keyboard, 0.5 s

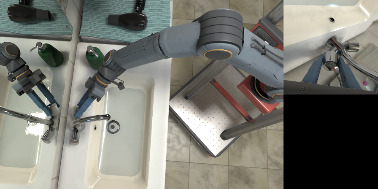R -270 964 117, -62 46 -63, 15 -72 -67, 44. Camera 1853, 0 98 19, 100 0 0

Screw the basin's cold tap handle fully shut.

> d1 f1 z22
